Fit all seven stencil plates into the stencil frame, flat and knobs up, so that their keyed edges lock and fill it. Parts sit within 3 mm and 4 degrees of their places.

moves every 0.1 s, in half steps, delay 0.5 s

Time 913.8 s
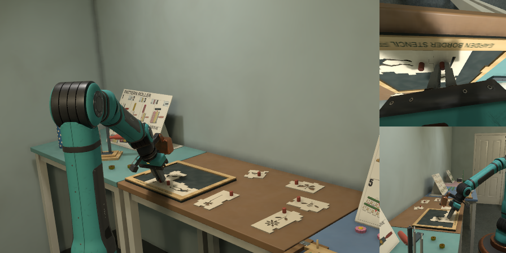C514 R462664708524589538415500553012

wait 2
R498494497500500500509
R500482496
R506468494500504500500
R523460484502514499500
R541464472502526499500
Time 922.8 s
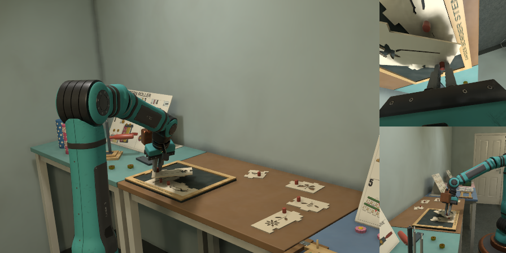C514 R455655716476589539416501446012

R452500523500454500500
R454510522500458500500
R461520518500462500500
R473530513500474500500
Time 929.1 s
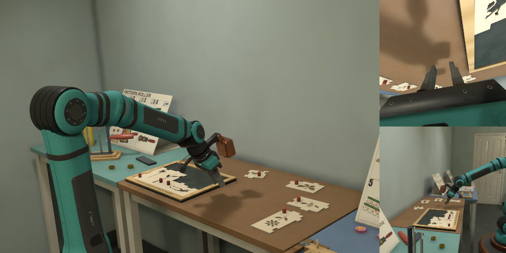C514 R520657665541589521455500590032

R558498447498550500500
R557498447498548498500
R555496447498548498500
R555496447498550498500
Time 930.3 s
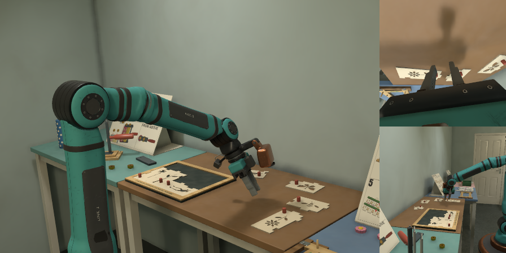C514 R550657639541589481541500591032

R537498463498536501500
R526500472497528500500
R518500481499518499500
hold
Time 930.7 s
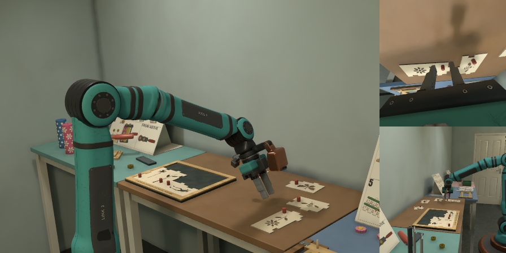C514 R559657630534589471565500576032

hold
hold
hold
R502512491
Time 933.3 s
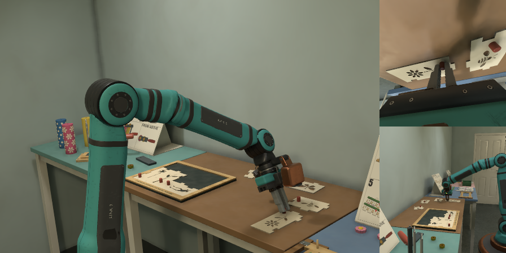C514 R568665621528589464578500562012

R466492537502452499500
R467496536502452499500
R465496535502452499500
R466498538500452500500
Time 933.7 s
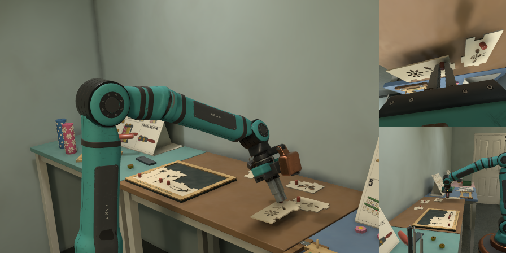C514 R565656624534589469567501574012

R466496537500452500500
R465498538500452500500
R464496537502450499500
R462496536502450500500
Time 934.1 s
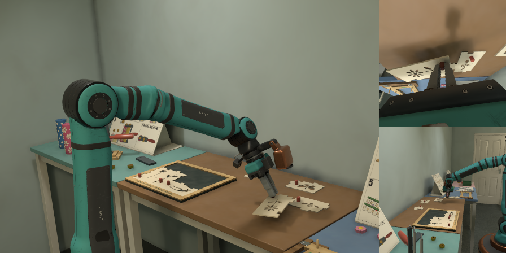C514 R559655631541589480543500590012

R464498537502452502500
R464498538500452502500
R463498537500452500500
R462498537500450500500
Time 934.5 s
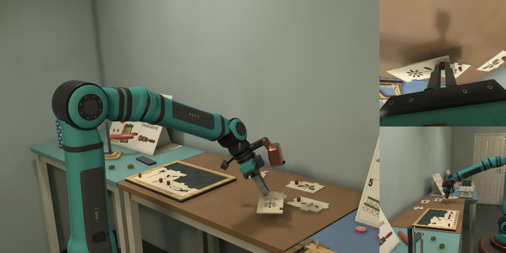C514 R554655637545589492516501599012

R461496536502452500500
R462496536502452500500
R461496536502452501500
R461498536502450501500
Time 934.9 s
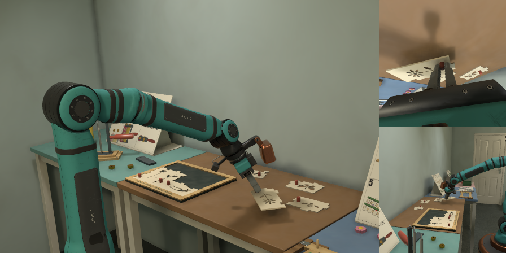C514 R548655644545589506487501599012

R462498537500450500500
R461498538500452500500
R460498536500452500500
R458498536502452501500
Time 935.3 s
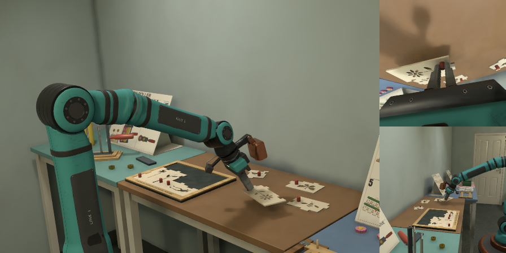C514 R541655650542589519459500591012

R459496535501452501500
R459496535501452501500
R459496535501450502500
R458498534501450502500
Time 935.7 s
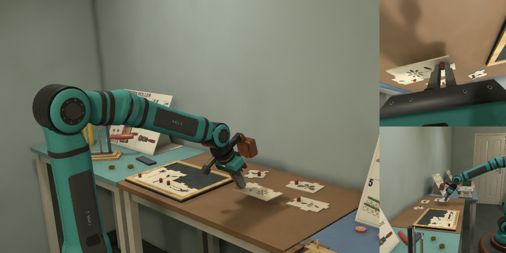C514 R535655657535589529434501575012

R457498534500450500500
R458498534500452500500
R459498533500452500500
R458498532501452502500
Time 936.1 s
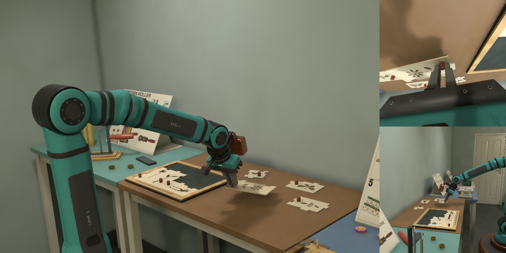C514 R528655663525589538416500554012

R458498533500452502500
R457496532500452502500
R459496530502452502500
R459496531502452502500
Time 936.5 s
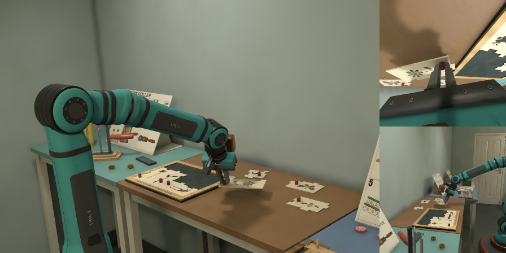C514 R521655669513589544404501527012

R458498530500450500500
R458498531500450500500
R458498528500450500500
R459498528499452502500
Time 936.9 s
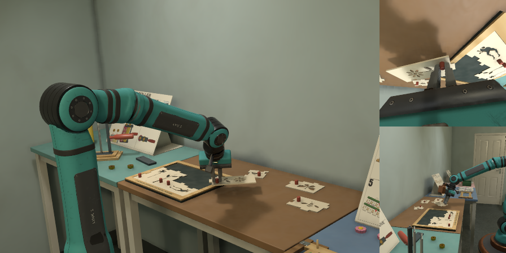C514 R514655675500589545400500499012

R460502528499452502500
R462510527499456502500
R468522522502462501500
R477530514502474501500
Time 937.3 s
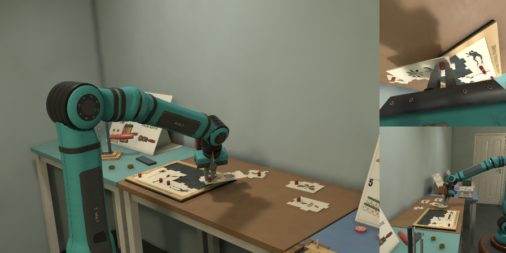C514 R507655680486589543405500469012

R485532507502484501500
R493524502500492500500
hold
hold
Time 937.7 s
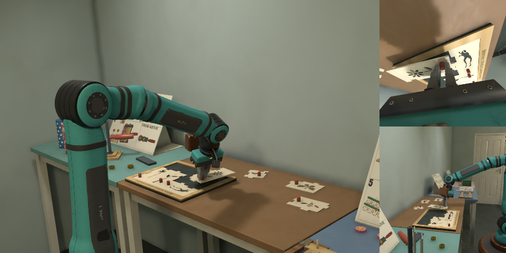C514 R501656685475589537417500445012

hold
R501496498503500500500
hold
R501498498
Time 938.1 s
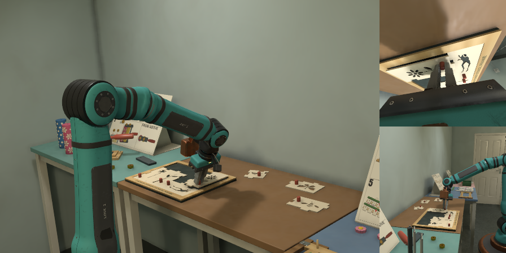C514 R498662687471589535423500437012

R500500500
R498504499
R498506499
R500508497
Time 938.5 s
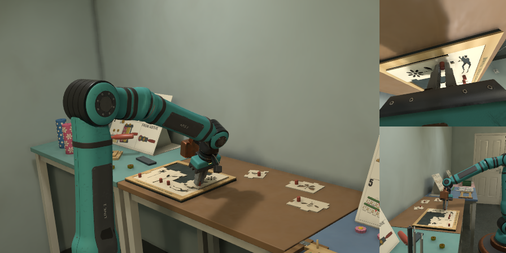C514 R498662687471589536423500436012

hold
R500504497
hold
hold
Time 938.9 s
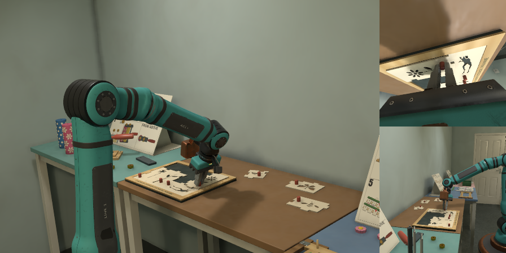C514 R498663687471589536423500436012

R500498497500500500513
hold
hold
R498498499
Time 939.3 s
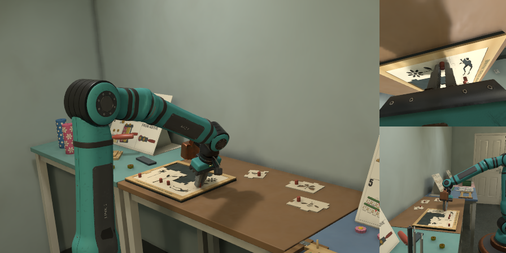C514 R499663687471589536423501436012

R500490500500500500508
R501474498
R516462490501508498500
R539458475503520500500
R563468461502532501500
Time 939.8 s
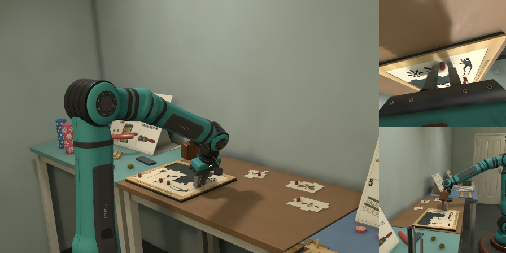C514 R499664687471589536423500436025

R582480452502540501500
R594490448500544500500
R597496446500546500500
R598498444500546500500
